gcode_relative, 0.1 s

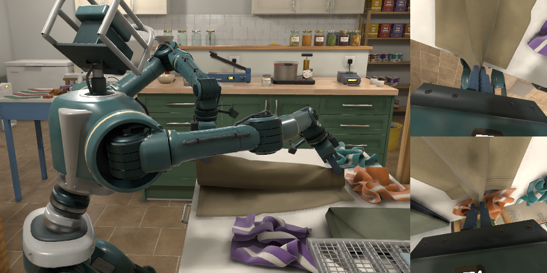R 724 -148 880, 57 -14 -81, 40 91 12, 8. L 321 -25 937, 1 5 -100, -34 -94 -5, 3. Base. Camera -114 -994 1312, 39 88 -28, 91 -41 0

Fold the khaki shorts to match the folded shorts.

T1 G91 G1 X-0.4 Y-2.6 Z-3.5 A1.5 B-1.2 C-0.3 S4.5
T2 G91 G1 X-2.7 Y-7.3 Z-8.5 A0.6 B-0.2 C-0.7 S0.0
